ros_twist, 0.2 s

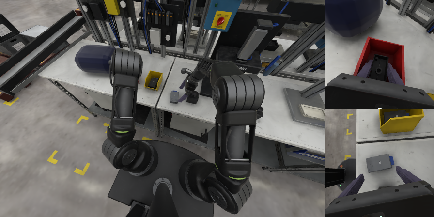R 537 41 68, -6 34 -94, 99 17 0, 110. L 633 493 30, 50 36 -79, 59 -81 0, 49. Camera 37 21 687, 48 15 -86, 30 -95 0

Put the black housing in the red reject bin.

right_twist: {linear: {x: 0.002, y: 0.013, z: -0.055}, angular: {x: 0.00, y: 0.00, z: 0.00}}
right_gripper: {position: 0.110}
left_twist: {linear: {x: 0.001, y: -0.002, z: -0.001}, angular: {x: 0.00, y: 0.00, z: 0.00}}
left_gripper: {position: 0.064}
